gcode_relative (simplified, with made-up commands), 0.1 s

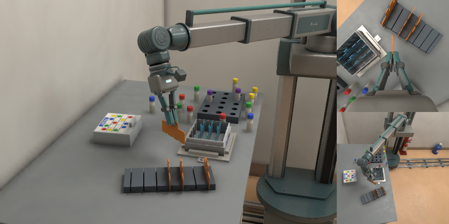R 843 -478 133, 24 29 -93, 77 -63 0, 1. Base. Camera 1866 -237 635, -88 -22 -41, -24 97 0

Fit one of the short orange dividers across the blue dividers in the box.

G91 G1 X-25.7 Y14.8 Z0.0 A-0.1 B-0.2 C6.2 S0.0
